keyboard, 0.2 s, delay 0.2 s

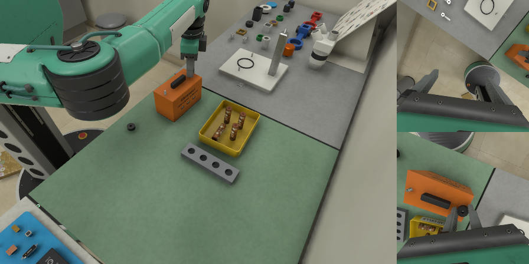R -12 473 634, -1 100 0, 8 0 100, 24. L -30 278 921, 0 100 0, -19 0 -98, 110. Camera 582, 2 78 63, 100 -3 0

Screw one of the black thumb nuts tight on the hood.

R> e26 x3
